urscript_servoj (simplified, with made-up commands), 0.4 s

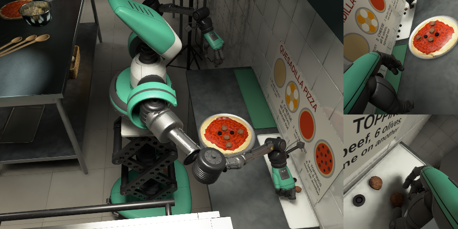R joints 84 60 -98 88 50 -83 120, 543 -421 16, 13 4 -99, 17 -99 -2, 26, tips 16 18 106, 16 75 107, 6 43 74, -10 40 66, -21 39 60. L joints 114 89 -89 138 108 -67 -3, 330 190 236, 1 1 -100, -59 81 0, 62, tips 15 -8 124, 24 -85 125, 6 -86 125, -9 -40 66, -21 -39 59. Torso joints 310. Base. Camera 32 -1015 1162, 6 68 -73, 100 -9 -1
right: servoj([1.4732, 1.0417, -1.7032, 1.5406, 0.8648, -1.4530, 2.0912])
right: rq_move(185)
right: set_thumb([0.016, 0.018, 0.106])
right: set_index([0.016, 0.075, 0.107])
right: set_middle([0.006, 0.043, 0.074])
right: set_ring([-0.010, 0.040, 0.066])
right: set_little([-0.021, 0.039, 0.060])
left: servoj([1.9877, 1.5526, -1.5485, 2.4169, 1.8822, -1.1658, -0.0497])
left: rq_move(90)
left: set_thumb([0.015, -0.008, 0.124])
left: set_index([0.024, -0.085, 0.125])
left: set_middle([0.006, -0.086, 0.125])
left: set_ring([-0.009, -0.040, 0.066])
left: set_little([-0.021, -0.039, 0.059])
set_torso([0.310])
set_base([0.000, 0.000, 0.0000])

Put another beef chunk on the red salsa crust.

right: servoj([1.4547, 1.0269, -1.7059, 1.5248, 0.8563, -1.4385, 2.1033])
right: rq_move(186)
right: set_middle([0.007, 0.043, 0.074])
left: rq_move(91)
left: set_index([0.024, -0.086, 0.125])
left: set_ring([-0.010, -0.040, 0.065])
left: set_little([-0.020, -0.039, 0.059])
